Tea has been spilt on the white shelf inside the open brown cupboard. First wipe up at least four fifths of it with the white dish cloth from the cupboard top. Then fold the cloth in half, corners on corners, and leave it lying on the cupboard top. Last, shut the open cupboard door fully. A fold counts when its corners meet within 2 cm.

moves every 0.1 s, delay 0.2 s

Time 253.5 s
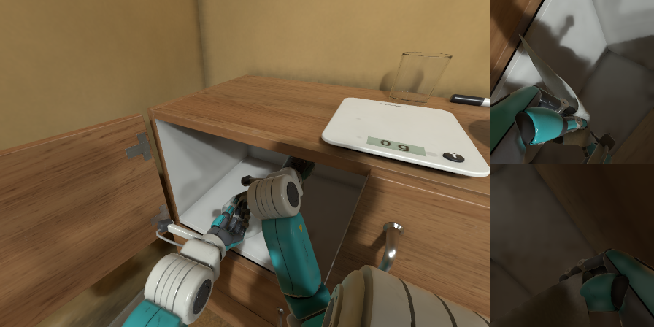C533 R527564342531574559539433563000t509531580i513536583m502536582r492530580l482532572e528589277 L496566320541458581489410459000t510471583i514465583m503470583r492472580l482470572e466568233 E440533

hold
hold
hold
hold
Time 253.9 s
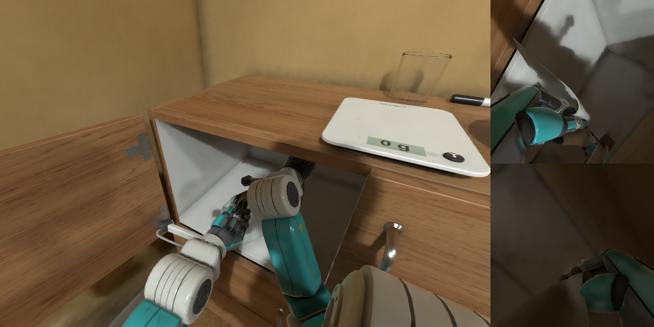C533 R527564342531574559539433563000t509531580i513536583m502536582r492530580l482532572e528589277 L496566320541458581489410459000t510471583i514465583m503470583r492472580l482470572e466568233 E440533

hold
hold
hold
hold
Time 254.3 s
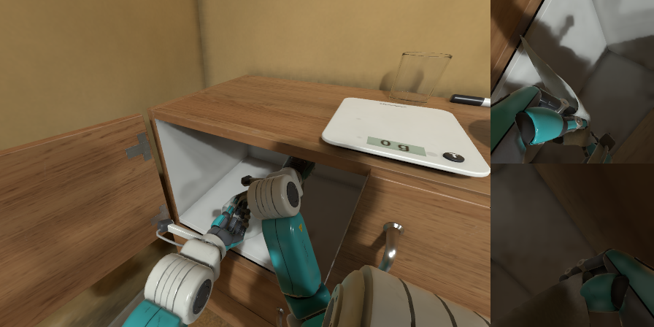C533 R527564342531574559539433563000t509531580i513536583m502536582r492530580l482532572e528589277 L496566320541458581489410459000t510471583i514465583m503470583r492472580l482470572e466568233 E440533

hold
hold
hold
hold
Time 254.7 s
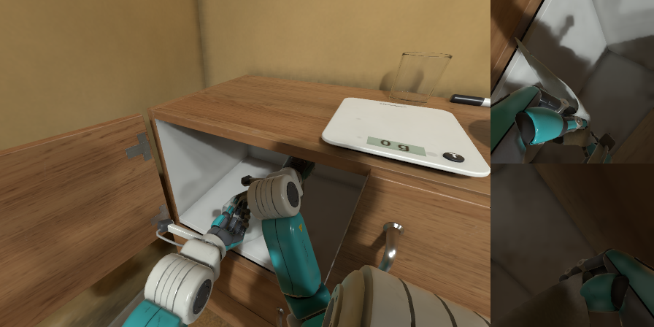C533 R527564342531574559539433563000t509531580i513536583m502536582r492530580l482532572e528589277 L496566320541458581489410459000t510471583i514465583m503470583r492472580l482470572e466568233 E440533

hold
hold
R507506490500502500500 L507506490
R513512482499505500500 L512512482499500500500
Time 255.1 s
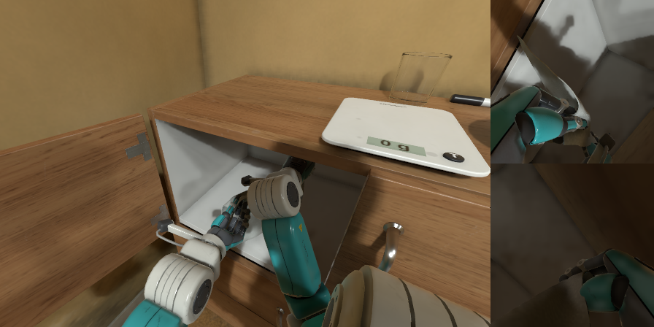C533 R527564342531574559539433563000t509531580i513536583m502536582r492530580l482532572e528589277 L496566320541458581489410459000t510471583i514465583m503470583r492472580l482470572e466568233 E440533

R514515479499506500500e516504479 L514515479
R513518481499505500500e525501481 L513517481499500501500
R512522484498505500500e528498482 L511520484498500501500
R509525486498505500500e525496483 L508524488497499501500
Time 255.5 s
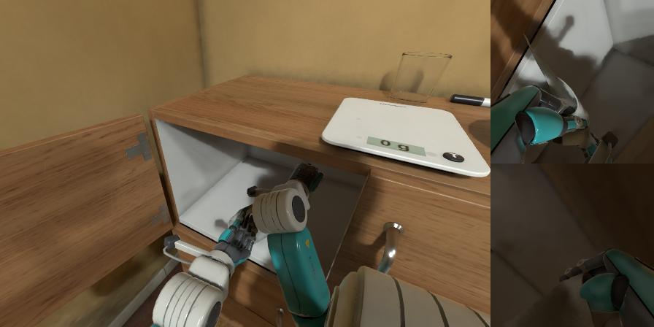C533 R531569336534575557543434561000t509531580i513536583m502536582r492530580l482532572e531590270 L500570315541459581489409459000t510471583i514465583m503470583r492472580l482470572e469575229 E440533

R506528489498504501500e522494485 L505527492497499502500
R505532491498504501500e520494489 L502530494497499502500
R505533492498504501500e518494493 L502531495497499502500
R504533492498504500500e514494496 L502532496497499502500
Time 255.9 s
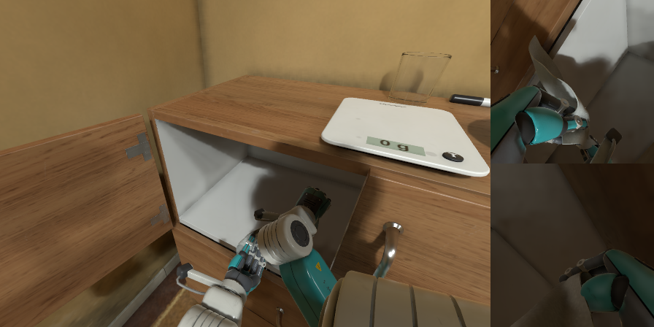C533 R535579331538576553547435560000t509531580i513536583m502536582r492530580l482532572e542589262 L503581310541463583491408463000t510471583i514465583m503470583r492472580l482470572e473581224 E440533

R504533492498504500500e509496497 L501531496497499502500
R504530493498504501500e507496499 L501529495497499501500e509503498
R503519495e504498502 L501518496498499501500
Re501499502
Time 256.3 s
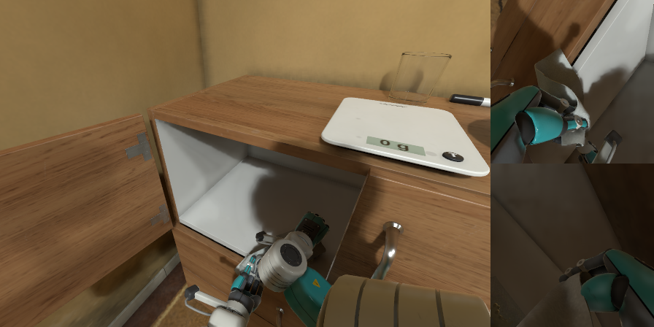C533 R537594327540578548551437559000t509531580i513536583m502536582r492530580l482532572e549586259 L504595309541467585494406467000t510471583i514465583m503470583r492472580l482470572e475582222 E440533

L500500499
L500499499
hold
hold
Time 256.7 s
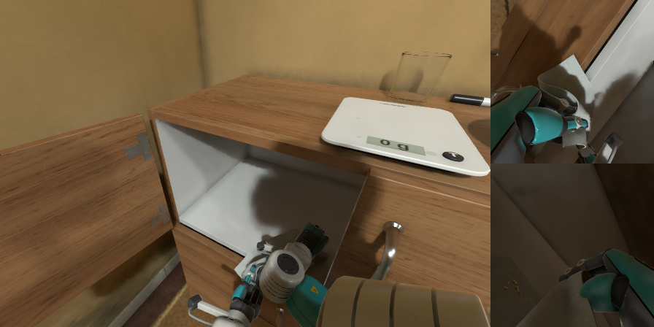C533 R537599326541579546552438559000t509531580i513536583m502536582r492530580l482532572e550585259 L504600308540469586495405469000t510471583i514465583m503470583r492472580l482470572e477583221 E440533

hold
hold
hold
hold
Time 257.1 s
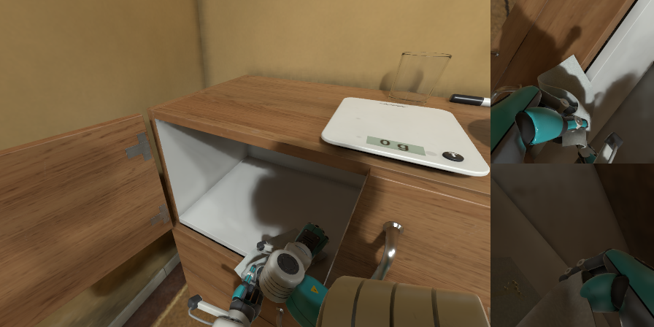C533 R537599326541579546552438559000t509531580i513536583m502536582r492530580l482532572e550585259 L504600308540469586495405469000t510471583i514465583m503470583r492472580l482470572e477583222 E440533

hold
hold
hold
hold
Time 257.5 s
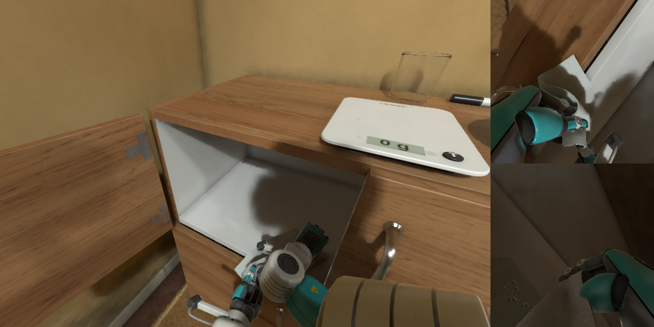C533 R537599326541579546552438559000t509531580i513536583m502536582r492530580l482532572e550585259 L504600308540469586495405469000t510471583i514465583m503470583r492472580l482470572e477583222 E440533

hold
hold
hold
hold
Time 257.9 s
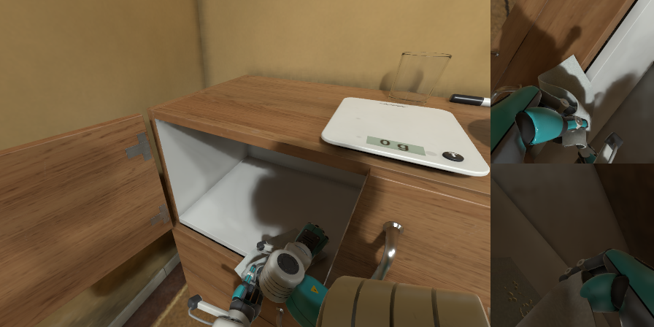C533 R537599326541579546552438559000t509531580i513536583m502536582r492530580l482532572e550585259 L504600308540469586495405469000t510471583i514465583m503470583r492472580l482470572e477583222 E440533

hold
hold
hold
hold
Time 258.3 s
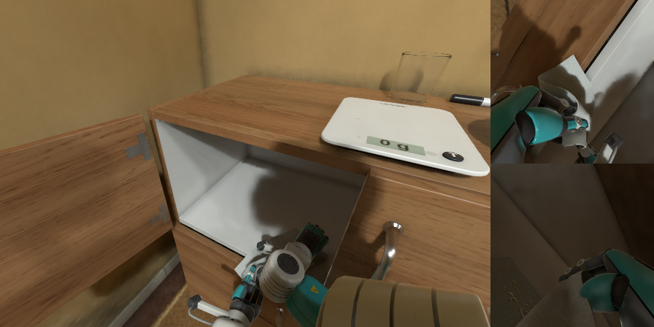C533 R537599326541579546552438559000t509531580i513536583m502536582r492530580l482532572e550585259 L504600308540469586495405469000t510471583i514465583m503470583r492472580l482470572e477583222 E440533

hold
hold
hold
hold
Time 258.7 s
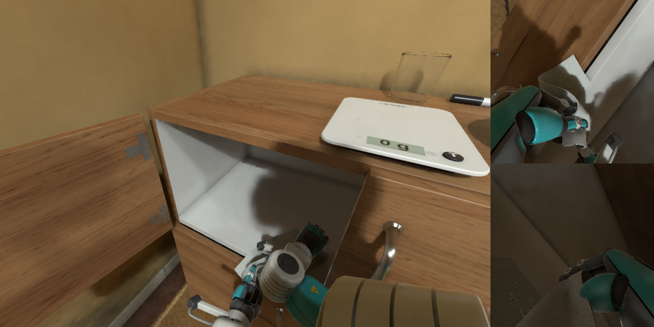C533 R537599326541579546552438559000t509531580i513536583m502536582r492530580l482532572e550585259 L504600308540469586495405469000t510471583i514465583m503470583r492472580l482470572e477583222 E440533

hold
hold
hold
hold
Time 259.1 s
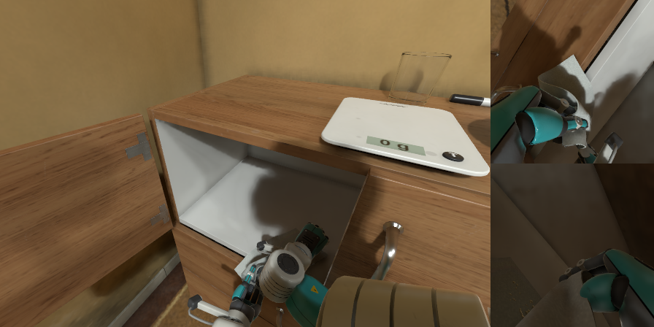C533 R537599326541579546552438559000t509531580i513536583m502536582r492530580l482532572e550585259 L504600308540469586495405469000t510471583i514465583m503470583r492472580l482470572e477583222 E440533

hold
hold
hold
hold
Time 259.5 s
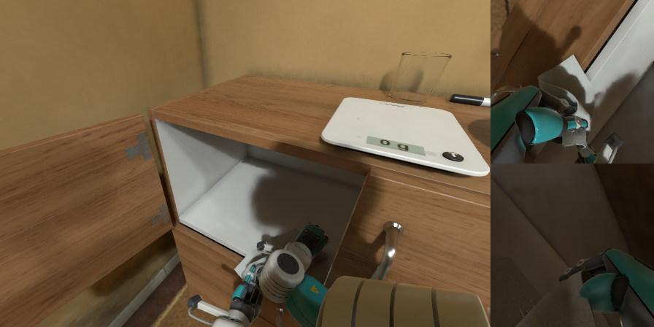C533 R537599326541579546552438559000t509531580i513536583m502536582r492530580l482532572e550585259 L504600308540469586495405469000t510471583i514465583m503470583r492472580l482470572e477583222 E440533

hold
hold
hold
hold
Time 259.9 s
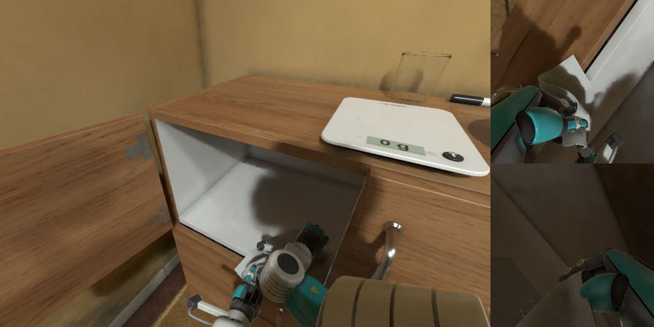C533 R537599326541579546552438559000t509531580i513536583m502536582r492530580l482532572e550585259 L504600308540469586495405469000t510471583i514465583m503470583r492472580l482470572e477583222 E440533

hold
hold
hold
hold
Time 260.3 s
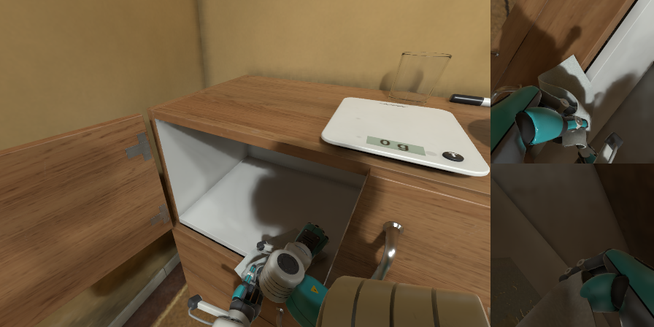C533 R537599326541579546552438559000t509531580i513536583m502536582r492530580l482532572e550585259 L504600308540469586495405469000t510471583i514465583m503470583r492472580l482470572e477583222 E440533

hold
hold
hold
hold
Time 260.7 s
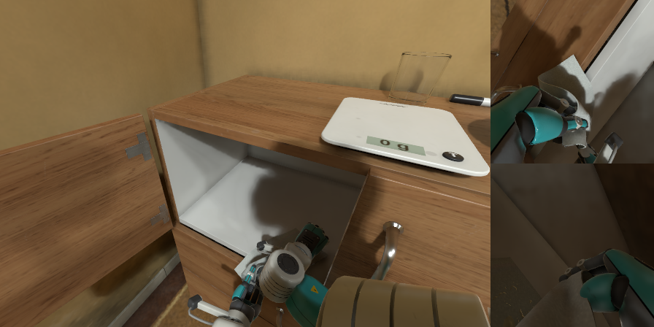C533 R537599326541579546552438559000t509531580i513536583m502536582r492530580l482532572e550585259 L504600308540469586495405469000t510471583i514465583m503470583r492472580l482470572e477583222 E440533

hold
hold
hold
hold
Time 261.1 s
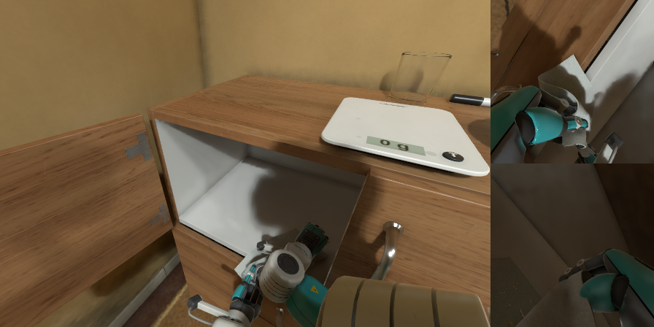C533 R537599326541579546552438559000t509531580i513536583m502536582r492530580l482532572e550585259 L504600308540469586495405469000t510471583i514465583m503470583r492472580l482470572e477583222 E440533

hold
hold
hold
hold
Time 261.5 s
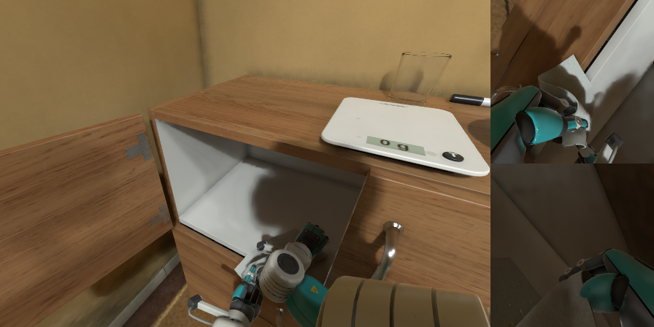C533 R537599326541579546552438559000t509531580i513536583m502536582r492530580l482532572e550585259 L504600308540469586495405469000t510471583i514465583m503470583r492472580l482470572e477583222 E440533

hold
hold
hold
hold
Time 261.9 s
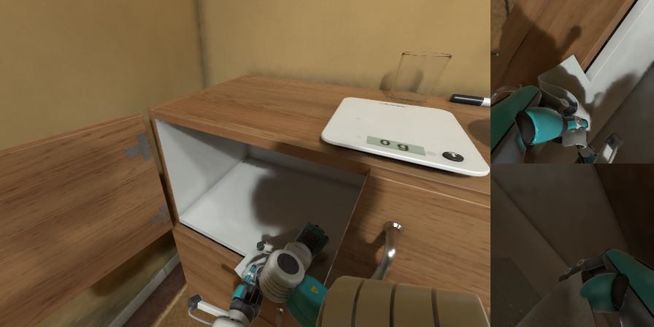C533 R537599326541579546552438559000t509531580i513536583m502536582r492530580l482532572e550585259 L504600308540469586495405469000t510471583i514465583m503470583r492472580l482470572e477583222 E440533

hold
hold
hold
hold
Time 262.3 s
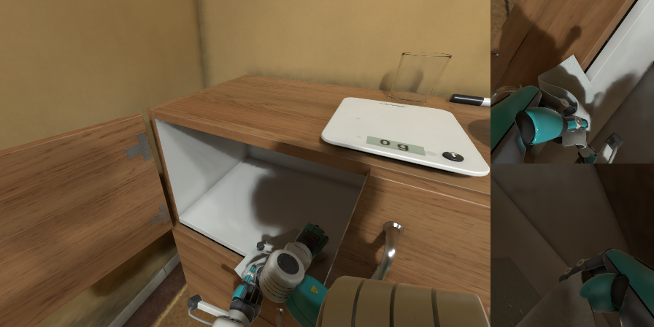C533 R537599326541579546552438559000t509531580i513536583m502536582r492530580l482532572e550585259 L504600308540469586495405469000t510471583i514465583m503470583r492472580l482470572e477583222 E440533

hold
hold
hold
hold
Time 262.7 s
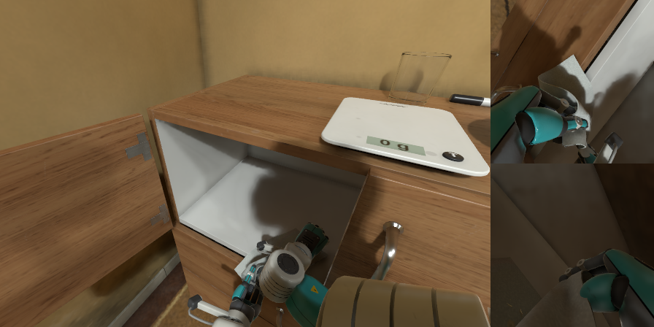C533 R537599326541579546552438559000t509531580i513536583m502536582r492530580l482532572e550585259 L504600308540469586495405469000t510471583i514465583m503470583r492472580l482470572e477583222 E440533

hold
hold
hold
hold
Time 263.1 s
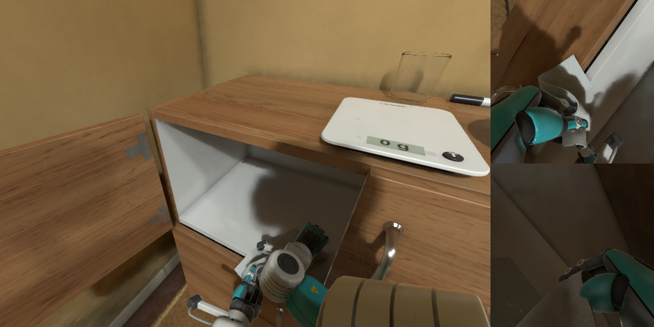C533 R537599326541579546552438559000t509531580i513536583m502536582r492530580l482532572e550585259 L504600308540469586495405469000t510471583i514465583m503470583r492472580l482470572e477583222 E440533

hold
hold
hold
hold
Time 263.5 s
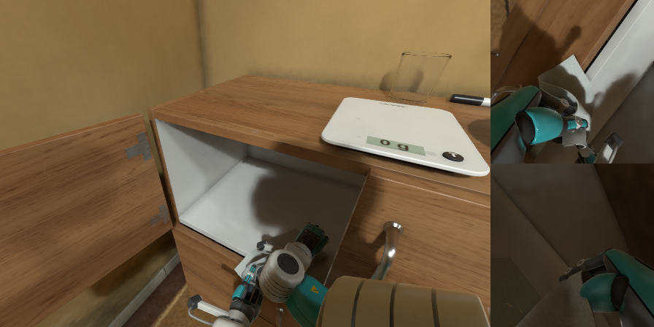C533 R537599326541579546552438559000t509531580i513536583m502536582r492530580l482532572e550585259 L504600308540469586495405469000t510471583i514465583m503470583r492472580l482470572e477583222 E440533

hold
hold
hold
hold
